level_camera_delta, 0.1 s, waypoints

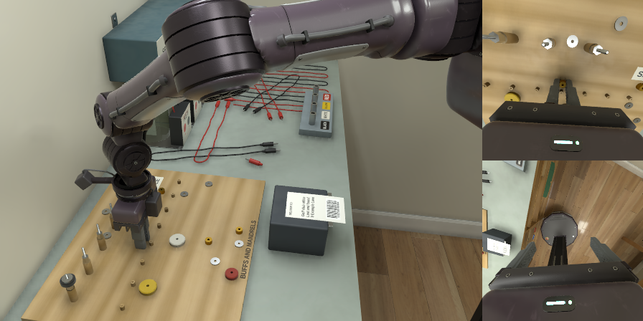R 461 313 857, 0 100 0, 95 0 30, 110. L -188 614 598, 0 100 0, 13 0 99, 12. Base. Camera 635, 1 58 82, 100 -1 0

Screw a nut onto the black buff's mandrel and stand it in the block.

R500500500500500500500 L500500500501499500488 B500500499
